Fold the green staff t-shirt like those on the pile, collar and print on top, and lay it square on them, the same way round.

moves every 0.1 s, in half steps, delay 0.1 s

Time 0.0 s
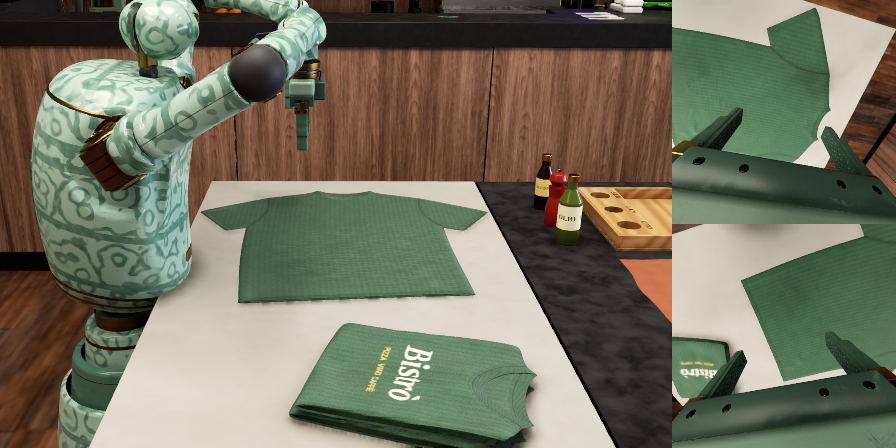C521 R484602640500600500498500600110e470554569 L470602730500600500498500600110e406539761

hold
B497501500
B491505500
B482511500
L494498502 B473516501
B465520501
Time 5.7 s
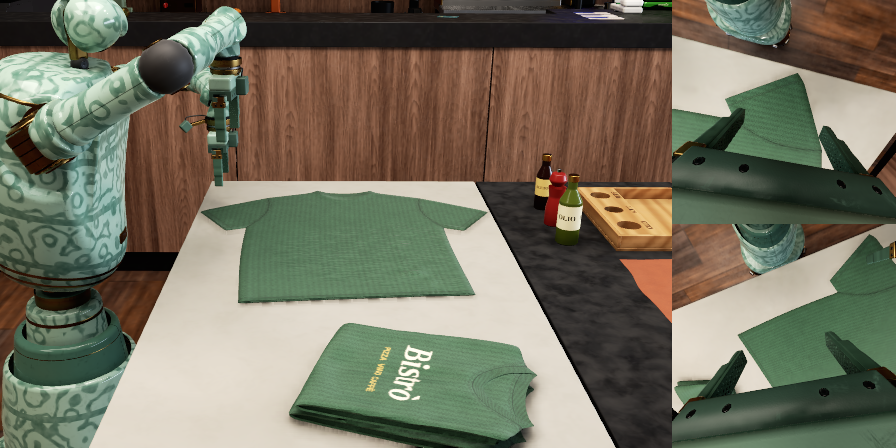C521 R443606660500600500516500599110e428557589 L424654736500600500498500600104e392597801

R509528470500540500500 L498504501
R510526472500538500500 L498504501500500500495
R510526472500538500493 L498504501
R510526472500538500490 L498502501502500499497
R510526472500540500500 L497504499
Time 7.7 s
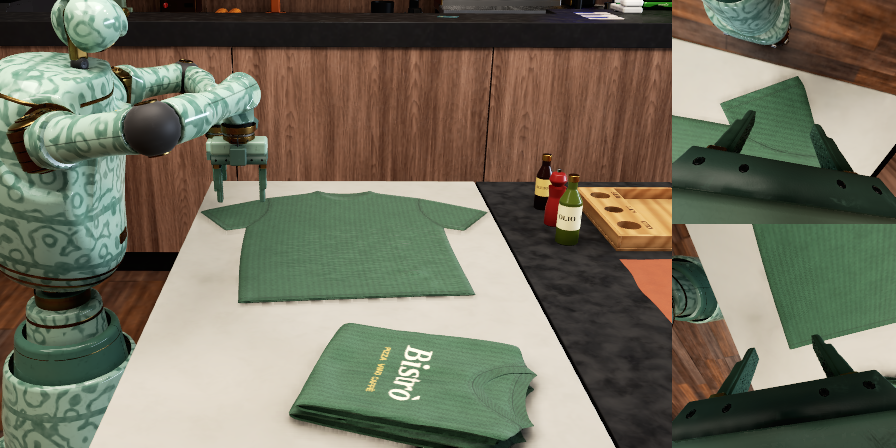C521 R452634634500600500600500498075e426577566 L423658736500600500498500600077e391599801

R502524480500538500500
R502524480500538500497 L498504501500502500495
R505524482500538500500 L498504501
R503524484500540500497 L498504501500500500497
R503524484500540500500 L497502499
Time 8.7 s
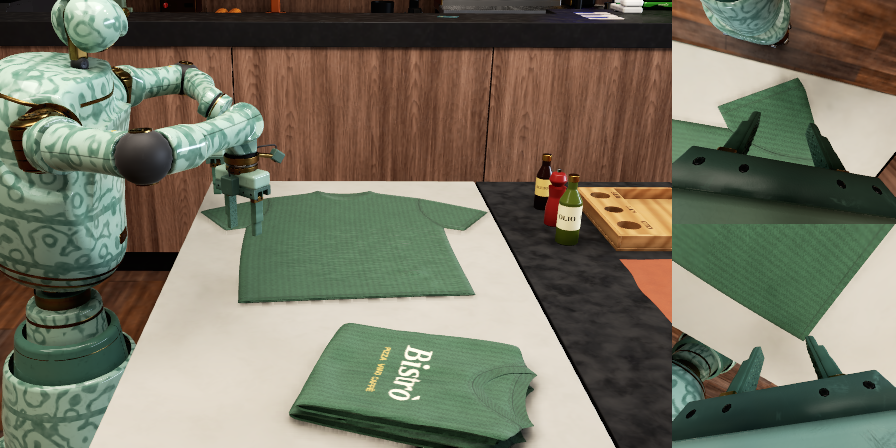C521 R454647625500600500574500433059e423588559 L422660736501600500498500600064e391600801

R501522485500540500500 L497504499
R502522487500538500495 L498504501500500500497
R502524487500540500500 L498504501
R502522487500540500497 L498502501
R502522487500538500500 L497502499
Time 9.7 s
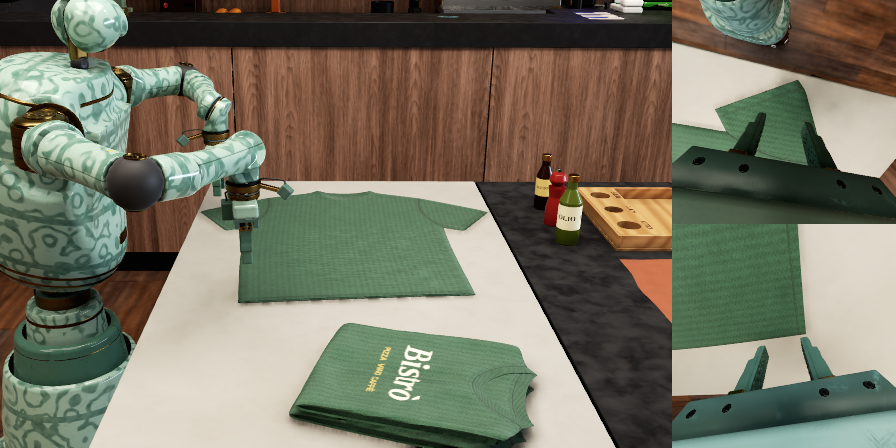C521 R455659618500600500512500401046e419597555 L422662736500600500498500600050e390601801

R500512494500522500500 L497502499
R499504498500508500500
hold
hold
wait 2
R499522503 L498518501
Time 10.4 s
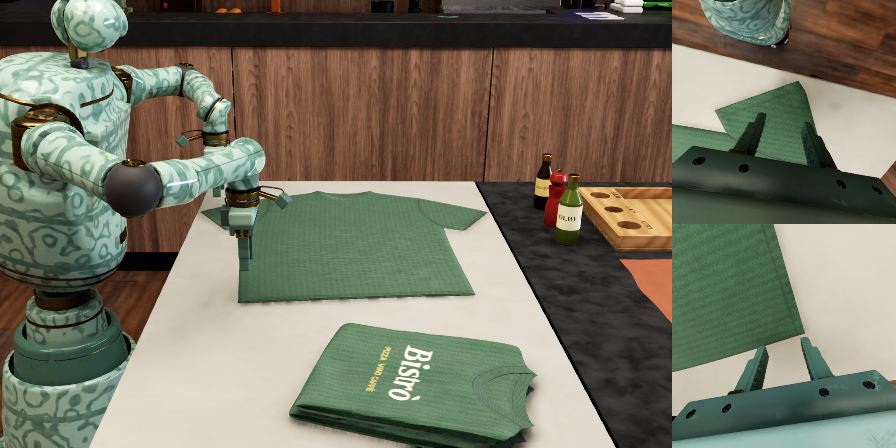C521 R455661617500600500502500400046e419599555 L422663736500600500498500600050e390602801

R499546504 L496538501
R499554504 L494544500
R499548503 L494538502
R498536501 L496530501
R498528501 L498524501
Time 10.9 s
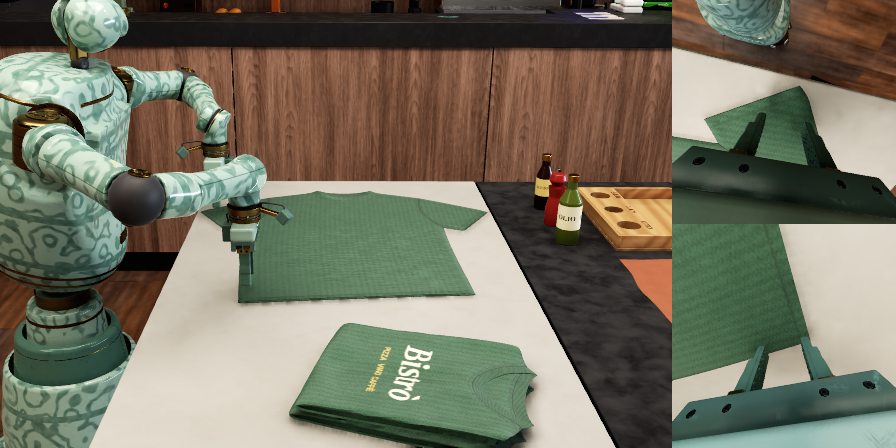C521 R455671618500600500502500400046e420605556 L421672736500600500498500600050e390606801

R501518502 L497516499
R500512500 L497512499
R498508501 L498508501
R498506501 L500506500
L500502500
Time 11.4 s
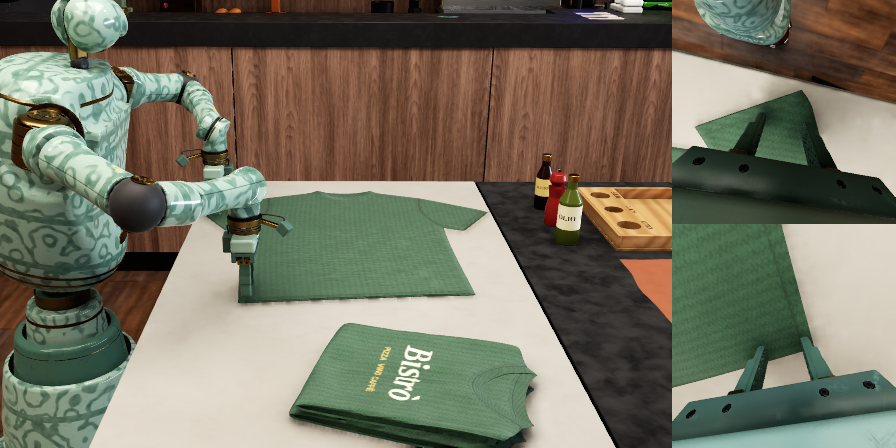C521 R455676618500600500502500400046e420607557 L421676736500600500498500600050e390607801

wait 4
R500498500
hold
hold
hold
R498504501 L500506500
R497508499 L500510500
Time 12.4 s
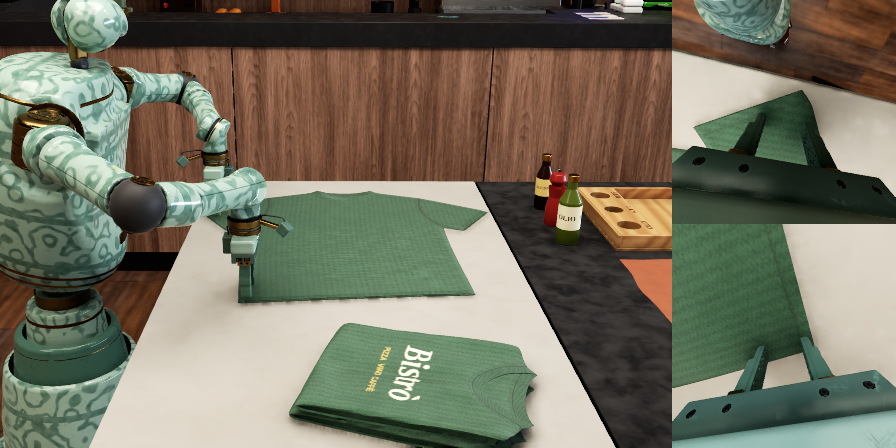C521 R455676618500600500502500400046e420607557 L421676736500600500498500600050e390607800

R499508498 L498508501
hold
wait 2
R498502501
R498504501 L500502500
hold
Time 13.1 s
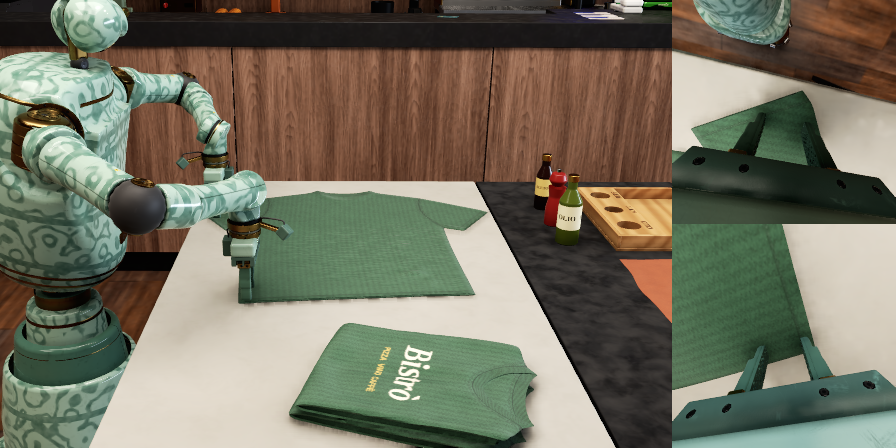C521 R455678618500600500502500400046e420607557 L421677736500600500498500600050e390608800

R500502500
hold
hold
R499502503500500500490 L500502500502500499490
R499502504500500500490 L500502500502500499490
R499502504500500500497 L498502501500500500490
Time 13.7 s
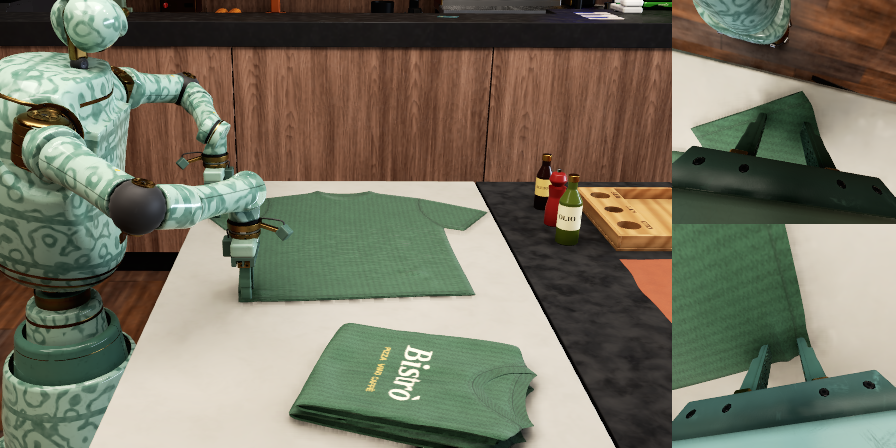C521 R455678619500600500502500400036e420608557 L421677736501600500498500600040e390608800

R499502504500500500490 L498502501500500500490
R499502504
R499504504500500500492 L500502500500500500490
R499502504 L500502500500500500490
R499502504500500500493 L500502500500500500491
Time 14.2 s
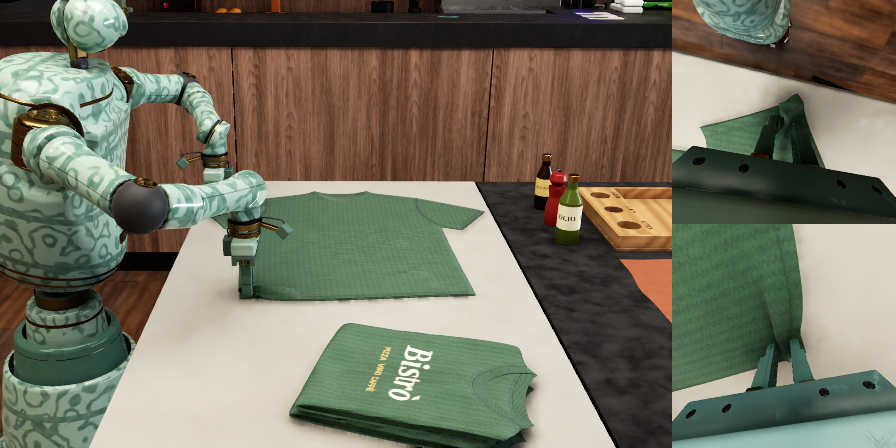C521 R455678620500600500502500400018e420608558 L421677736501600500499500600020e390608800

R499502504
R499502504501500502496 L500502500502500499495
R499502504
R499502504 L499502503500500500503
hold
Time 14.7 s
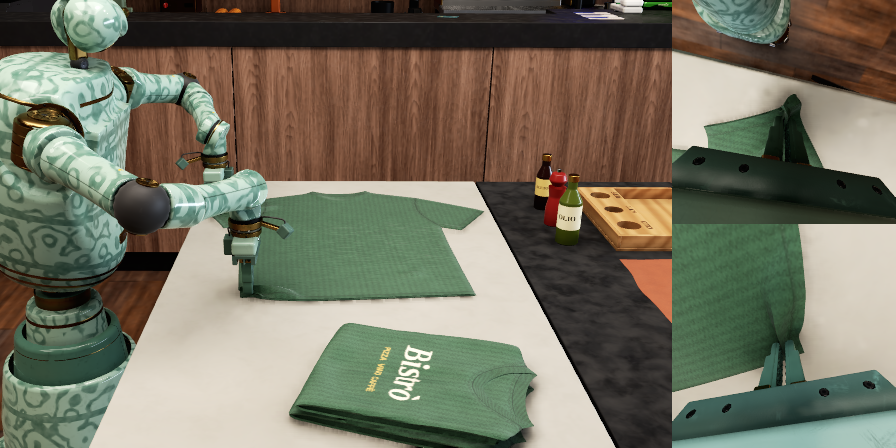C521 R455678621500600500502500400006e421608559 L421677736501600500499500600007e390608800

R499502503500500500495 L500502500500500500495
R499502503 L500502500
hold
hold
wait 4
R501496502501500502500 L504490501501500502500
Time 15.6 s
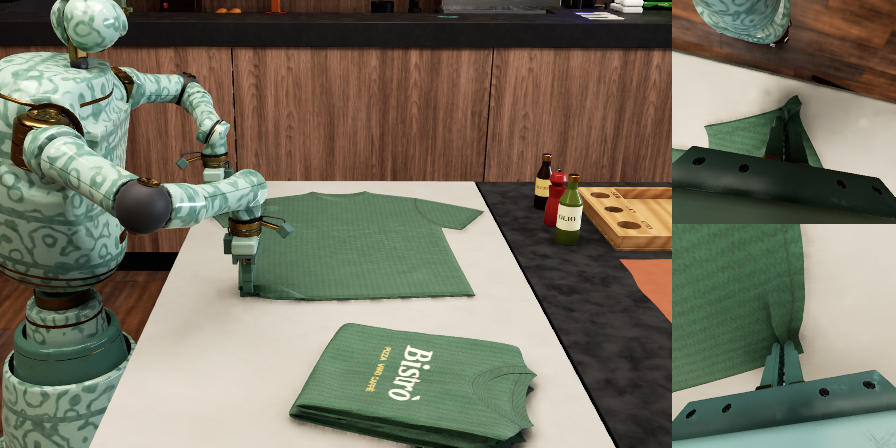C521 R455678621500600500502500400004e421608559 L421677736501600500499500600004e390608800

R503488501501500504500 L511476501499500504500
R506484500500500506500 L517466501499500504500
R506482500501500508500 L519464500
R508482499501500508500 L521464500501500504500
R509482501500500506500 L523464499
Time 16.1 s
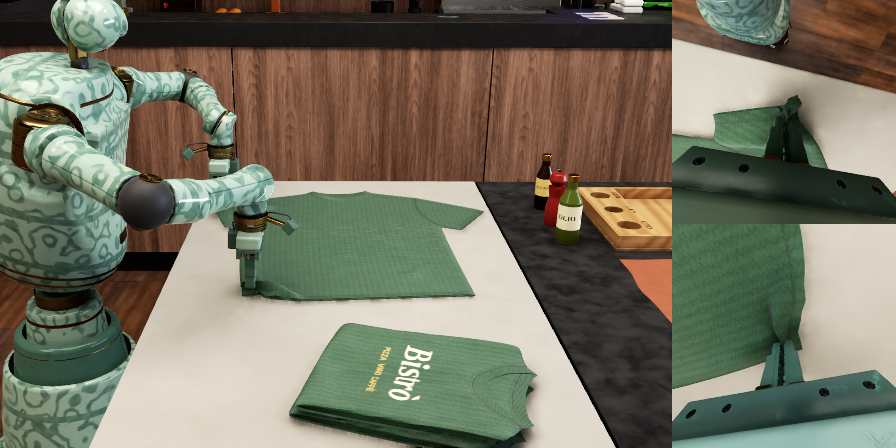C521 R457674621494600500502501400004e423606560 L425669736498600500499500600004e393605800

R509484501500500506500 L525462500499500504500
R511484501500500506500 L527462500499500504500
R512484498499500509500 L532460500499500504500
R512484498499500509500 L534458500500500506500
R513482502499500511500 L540456500500500506500
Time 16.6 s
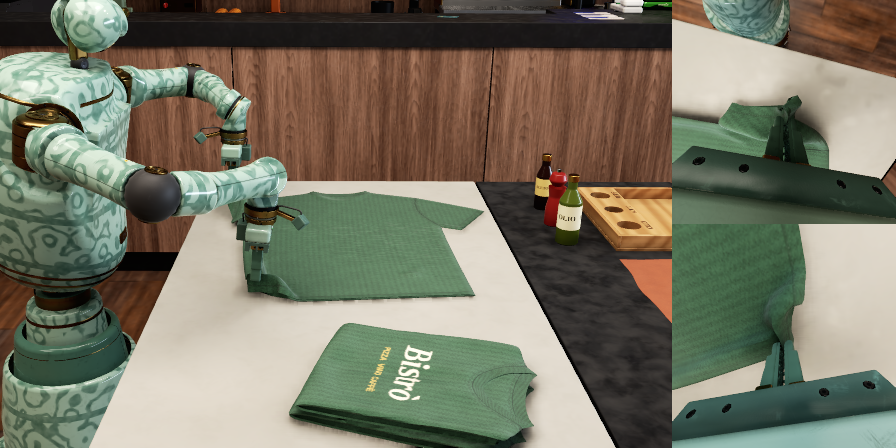C521 R460670622487599500502500400004e425603563 L433659736493600500499500600004e398600797

R515482501499500511500 L542454501500500506500
R517484501501500508500 L545456502500500506500
R519482500501500508500 L549456501501500508500
R517484501499500509500 L549460501501500508500
R517488501499498509500 L547464502500500506500
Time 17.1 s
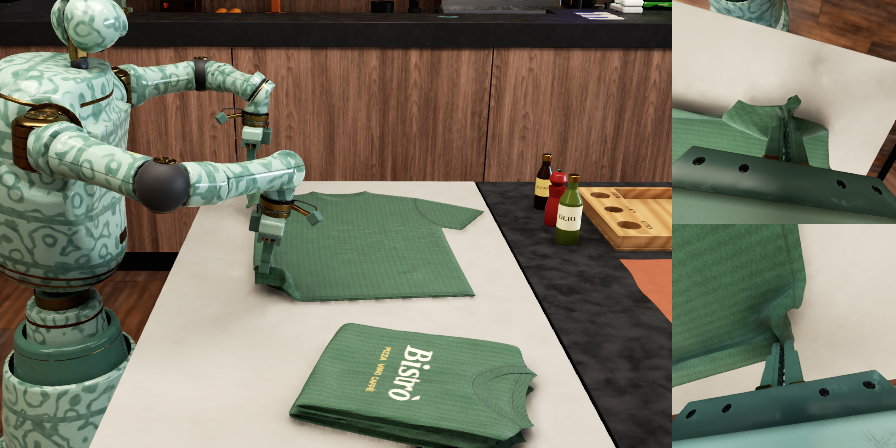C521 R464666622478598500502500400004e429601568 L445648737486599500499500600004e406595792

R517490501499500511500 L545472502500500506500
R517490501501500510500 L544476500500500506500
R518492503501500508500 L544478500500500506500
R519492500499500509500 L542480501500500506500
R518492503499500509500 L542482501500500506500
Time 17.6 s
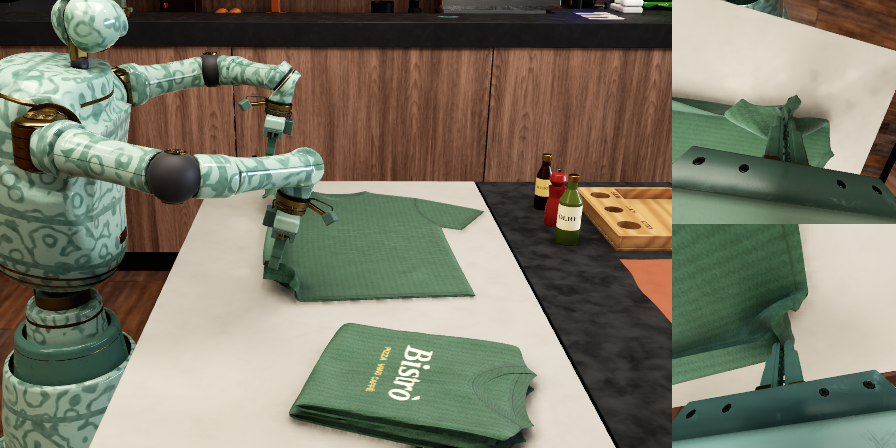C521 R469663622470595499502500400004e433599575 L457642737480598500499500600004e414591785

R518494503501500508500 L542484501500500506500
R519496500501500508500 L542486501500500506500
R517496501499500509500 L540488502
R511498501500498506500 L526496502501500502500
R503498501
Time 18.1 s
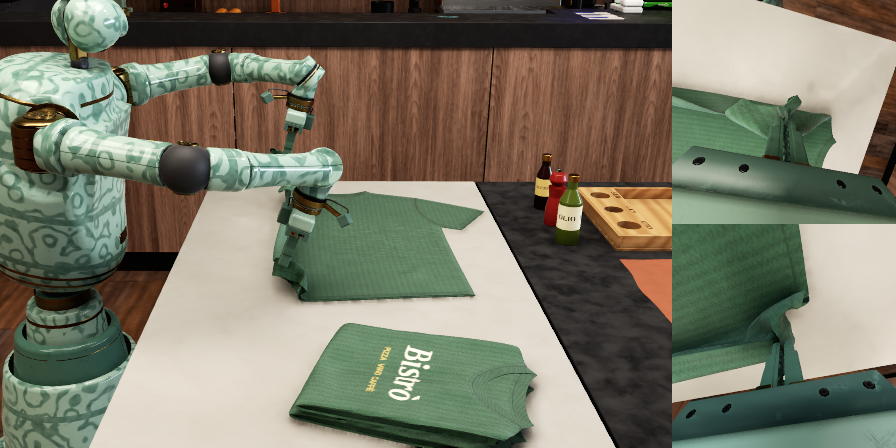C521 R474662622463593499502500400004e436598582 L467639737475597500499500600004e421589778

R498498501500500500500
L497498499
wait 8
L498498501
R496498499 L494498500 B501500500
R492498501 L492498501 B503500500
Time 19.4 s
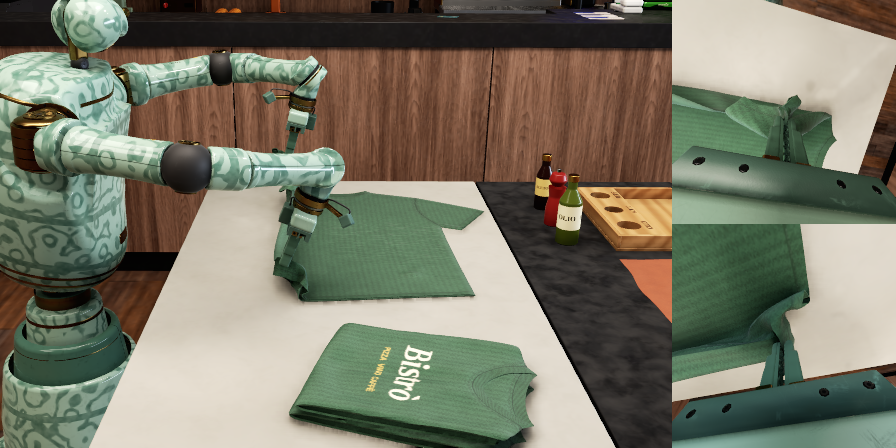C521 R474662623463593499502500400004e436598582 L467639737475597500499500600004e421589778

R490498501 L490500501 B505500499
R488500502 L485500501 B507500499
R485500501 L482500502 B508500499
R482498502 L480498502500498500500 B509500499
R477498501 L477498501 B510500498
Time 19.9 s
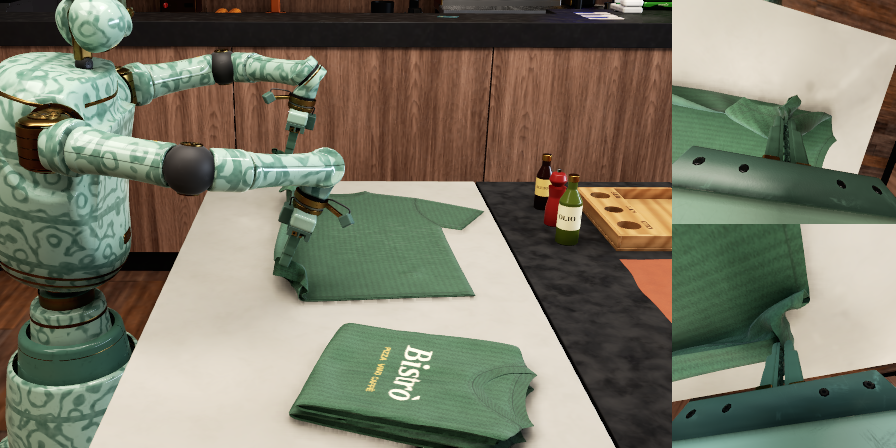C521 R474662623463593499502500400004e438598579 L467639737475597500499500600004e423588780

R475500502500498500500 L473498502 B512500498
R475500502 L471498501 B513501498
R473500502 L469498502 B514501498
R470498504 L467498502 B515500498
R469498502 L465498503500498500500 B516500498
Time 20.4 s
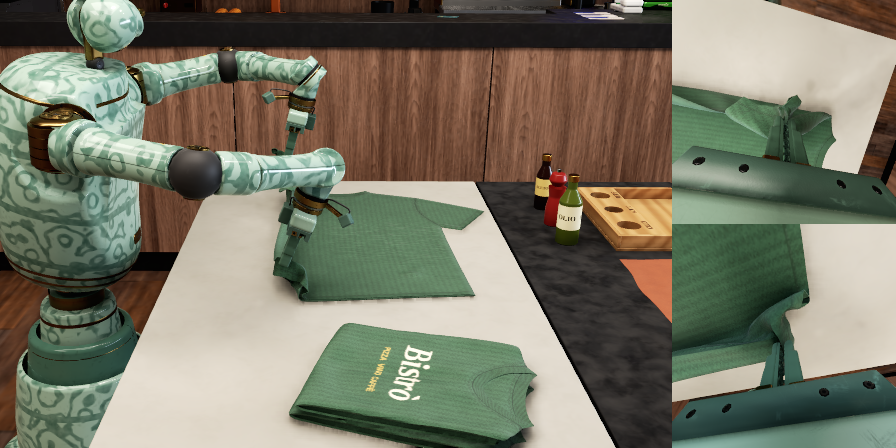C521 R474662623463593499502500400004e442598574 L467639737475597500499500600004e426588785

R469498502 L465500501 B516500498
R467498502500498500500 L463500504 B517500497
R466498505 L461500504499498503500 B517500497
R465500503 L463498502 B517501497
R465500503 L463498504 B517501498
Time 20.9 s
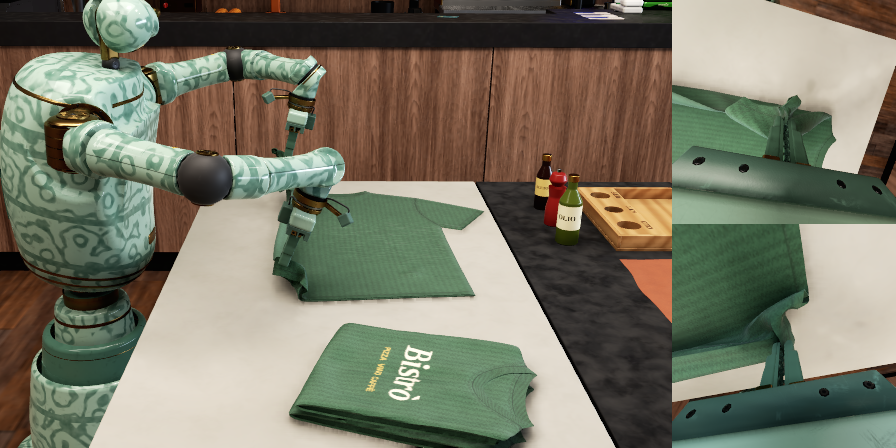C521 R474662622463593499502500400004e447599569 L467639737474597500498500600004e430588789

R465498503501498502500 L461498504 B518500498
R467498502 L463500504 B517500498
R469500502 L465500501500498500500 B517500497
R467498502 L463498504 B516500497
R470498504 L465498503 B515500498
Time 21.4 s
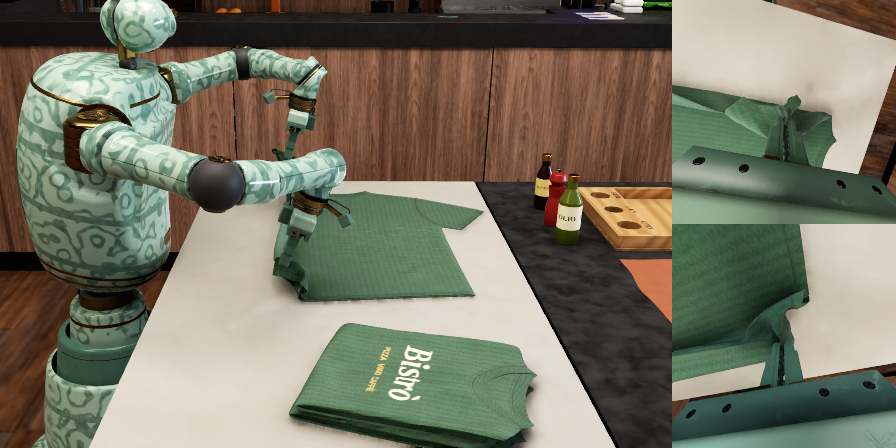C521 R474662622462593499502500400004e453600564 L467639737475597500498500600004e435588793

R472498503500498500500 L467498502 B515501498
R473498502 L469498502 B514501498
R476500504 L475500502 B513500498
R477500501 L475498502500498500500 B511500498
R479500500 L477498501 B510500499
